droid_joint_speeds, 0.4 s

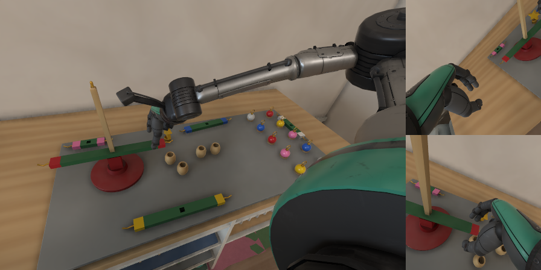R joints -40 116 38 127 51 -55 106, 508 -231 154, 13 22 -97, 91 -42 3, 51, tips 15 14 124, 24 79 125, 6 80 125, -10 41 63, -22 40 55. L joints 92 62 -61 109 85 -76 14, 524 200 308, 0 -1 -100, -85 52 -1, 26, tips 15 -27 124, 24 -67 125, 6 -68 125, -10 -40 66, -22 -39 60. Torso joints 221. Base. Head -40 34. Camera 134 -57 519, 54 -53 -65, -64 -77 10

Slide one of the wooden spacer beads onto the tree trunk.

[-0.10, -1.35, -0.40, 0.33, -1.06, 0.24, 0.28, 0.47, 0.000, 0.000, 0.000, 0.000, 0.000, 0.000, 0.000, 0.000, 0.000, 0.000, 0.000, 0.000, 0.001, -0.002, 0.004, 0.00, 0.00, 0.00, 0.00, 0.00, 0.00, -0.01, 0.73, 0.000, 0.000, 0.000, 0.000, 0.000, 0.000, 0.000, 0.000, 0.000, 0.000, 0.000, 0.000, 0.000, 0.000, 0.000, 0.000, 0.000, 0.000, 0.000, 0.00, 0.00]
